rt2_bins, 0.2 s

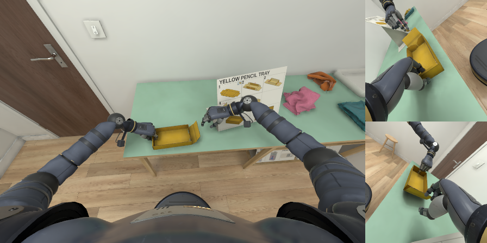R 502 -132 95, -2 32 -95, 2 95 32, 21, tips 15 22 124, 15 72 125, 6 44 75, -10 40 66, -22 39 60. L 458 171 18, 3 -8 -100, -15 99 -8, 0, tips 16 -47 123, 16 -63 124, 7 -45 62, -10 -43 56, -22 -42 51. Base. Head 0 55. Camera 119 -1 675, 58 0 -82, 0 -100 0

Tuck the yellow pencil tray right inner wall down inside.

0 128 127 117 132 124 152 199 128 128 128 128 128 128 128 128 128 128 128 128 128 128 128 128 128 128 128 128 128 254 128 128 128 128 128 128 128 128 128 128 128 128 128 128 128 128 128 128 128 128
